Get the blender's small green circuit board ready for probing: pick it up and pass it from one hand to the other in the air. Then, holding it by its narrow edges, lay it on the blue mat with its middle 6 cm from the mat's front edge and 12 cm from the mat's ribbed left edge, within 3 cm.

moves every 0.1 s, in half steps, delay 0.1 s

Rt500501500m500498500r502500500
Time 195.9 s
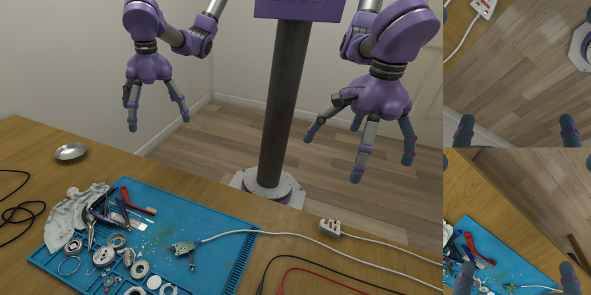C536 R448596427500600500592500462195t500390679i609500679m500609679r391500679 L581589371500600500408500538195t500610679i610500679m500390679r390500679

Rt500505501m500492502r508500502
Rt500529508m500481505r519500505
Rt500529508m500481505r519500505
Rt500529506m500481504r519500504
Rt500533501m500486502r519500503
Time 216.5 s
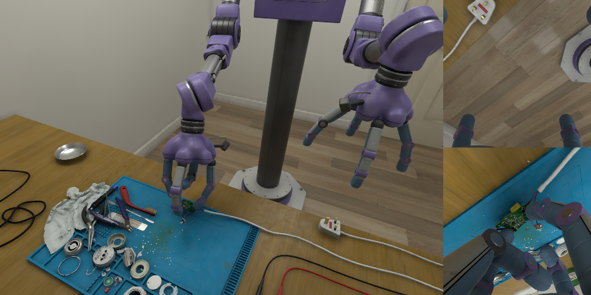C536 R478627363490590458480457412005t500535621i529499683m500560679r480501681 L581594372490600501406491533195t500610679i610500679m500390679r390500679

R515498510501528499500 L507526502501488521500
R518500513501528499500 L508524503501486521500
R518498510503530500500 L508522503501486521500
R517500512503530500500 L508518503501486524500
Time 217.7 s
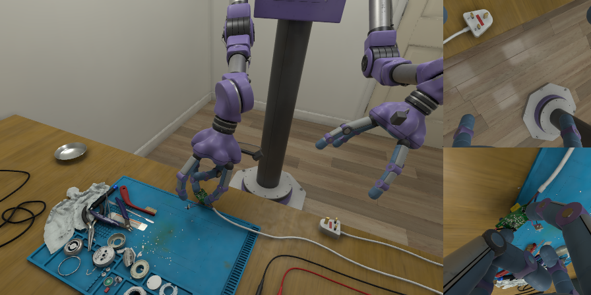C536 R488627371470592475429461442005t500535621i529500683m500560679r480500681 L585603373447584492415447505195t500610679i610500679m500390679r390500679

R528498512503528497500 L517494506502488523500
R538500514503528494500 L517492506502488523500
R545500512504524493500 L517490506502486523500
R551502513504522493500 L517488506501486521500
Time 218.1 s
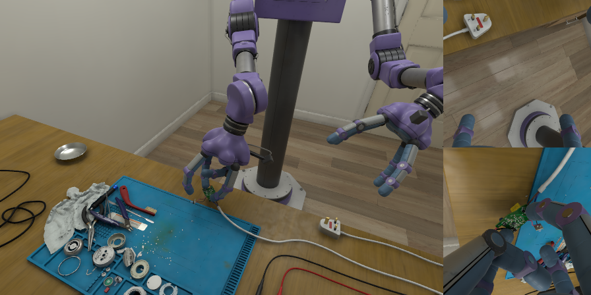C536 R494626374468593483417464457006t500535622i529500683m500560679r480500681 L589602374435575488425434496195t500610679i610500679m500390679r390500679

R556500510503520492500 L515488507502488520500
R558500511504518490500 L515488507502490517500
R555500511504516490500 L514488506502492514500
R549500511503516492500 L510490504501494513500
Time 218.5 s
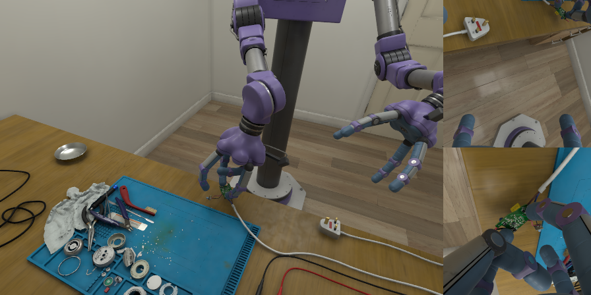C536 R506627376472595490410470469005t500535621i529500683m500560679r480500681 L592599375426565482436424488195t500610679i610500679m500390679r390500679

R542502510502514493500 L508492503501496510500
R530506508503510494500 L506496503501496507500
R520514509 L504496502
R508514506501502499500 L501498501500498503500
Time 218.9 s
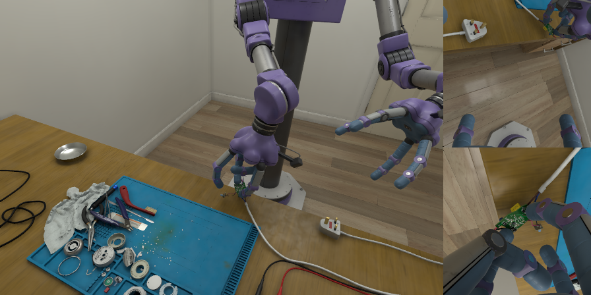C536 R515628379476597495406475478006t500535622i529500683m500560679r480500681 L593597376422560480442420485195t500610679i610500679m500390679r390500679

R503516506 L500498500
hold
hold
R500500500
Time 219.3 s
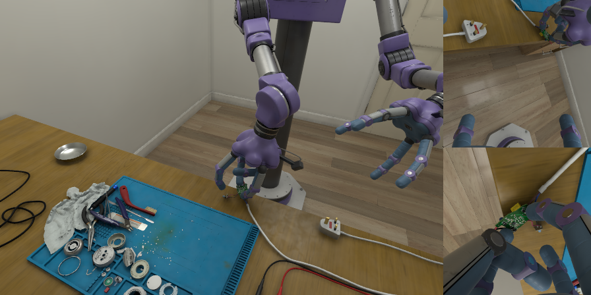C536 R516630380476597496405476479005t500535621i529500683m500560679r480500681 L594596376422559479443419485195t500610679i610500679m500390679r390500679

hold
hold
R496502501498500504500
R492506500497500508500
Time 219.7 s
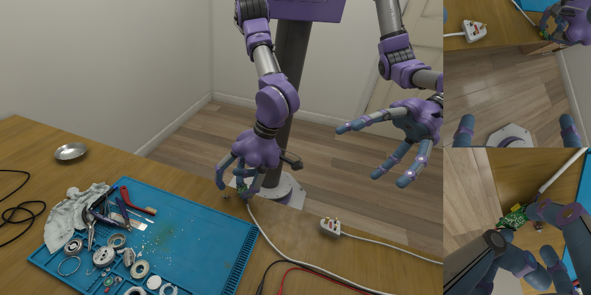C536 R516630380476597496405476479005t500535621i529500683m500560679r480500681 L594596376422559479443419485195t500610679i610500679m500390679r390500679

R492508500497500508500
R492506500497500508500
hold
R497504503
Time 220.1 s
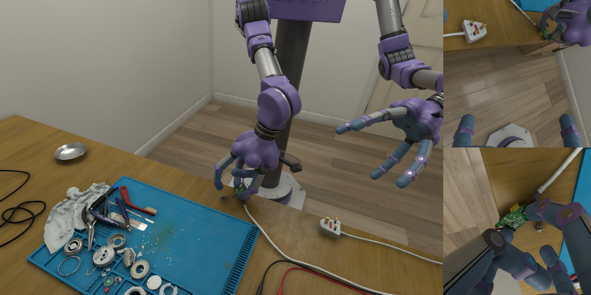C536 R515631380471595493407470479005t500535621i528500682m500560679r479500681 L594596376422559479443419485195t500610679i610500679m500390679r390500679

R497504503501500501500 L500500500
R497502503
hold
Ri507500500r492500500
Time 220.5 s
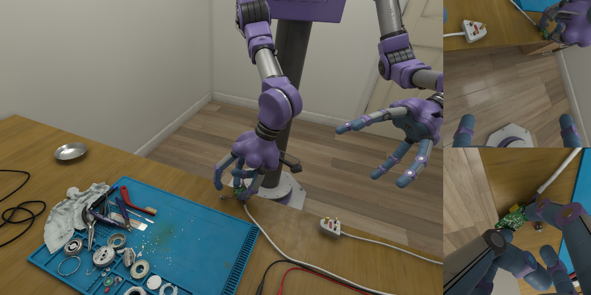C536 R514631379470595493407469479005t500535621i527500682m500560679r479500681 L594596376422559479443419485195t500610679i610500679m500390679r390500679

Ri508500500
Ri508500500
Ri509500500r492500500
R500500500i508500501r492500500
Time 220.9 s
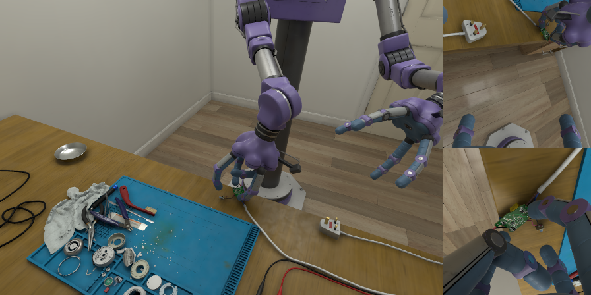C536 R514632380470595493407469479006t500535622i533500681m500560679r472500681 L594596376422559479443419485195t500610679i610500679m500390679r390500679

Ri504500501r495500501
Ri497500501
Ri492500501
Ri491500500
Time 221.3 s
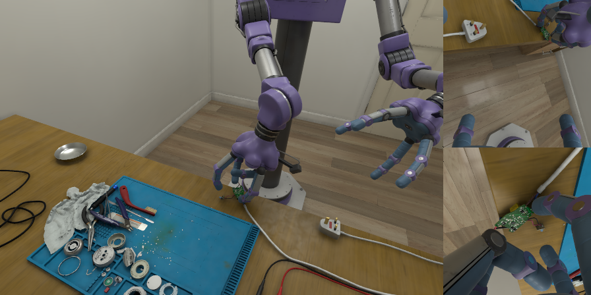C536 R514632380470595493407469479005t500535621i538500682m500560679r465500682 L594596376422559479443419485195t500610679i610500679m500390679r390500679

Ri495500499
Ri500500499
hold
Ri502500500
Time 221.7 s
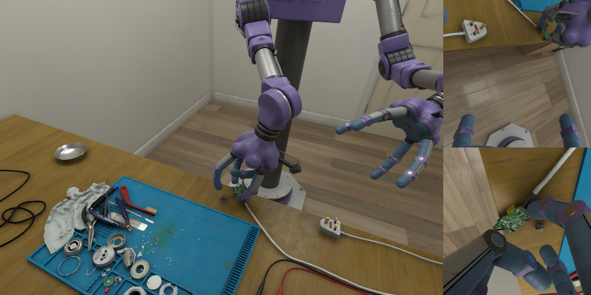C536 R514632380470595494407469479006t500535622i531500682m500560679r465500682 L594596376422559479443419485195t500610679i610500679m500390679r390500679

hold
Ri508500499r492500499
hold
Ri508500499r492500499
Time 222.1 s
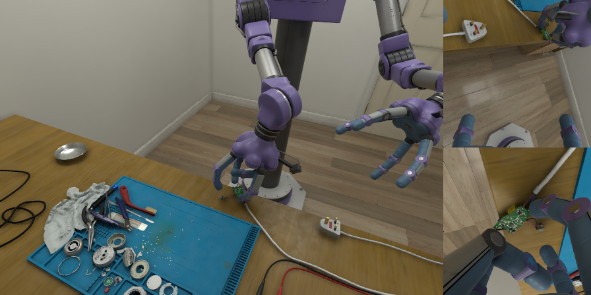C536 R514632380470595494407469479005t500535621i536500681m500560679r462500681 L594596376422559479443419485195t500610679i610500679m500390679r390500679

Ri506500498r497500498
Ri503500498
hold
hold
hold
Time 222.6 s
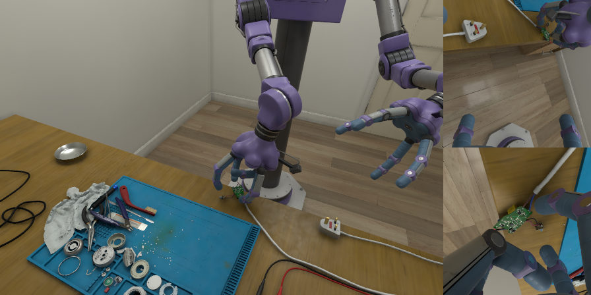C536 R514632380470595493407469479005t500535621i542500679m500560679r458500679 L594596376422559479443419485195t500610679i610500679m500390679r390500679

hold
hold
hold
hold
R493486496501496499500
